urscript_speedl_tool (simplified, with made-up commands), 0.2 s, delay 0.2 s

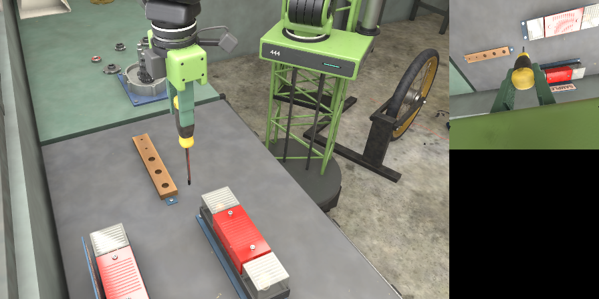R -72 380 537, 0 100 0, 49 0 -87, 30. Base. Camera 1566, 0 64 77, 100 0 0

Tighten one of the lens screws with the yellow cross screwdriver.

speedl(in_tool([-0.005, 0.228, -0.024, -0.03, -0.01, -0.89]), a=5)
rq_move(203)
set_base([0.000, 0.000, 0.00])
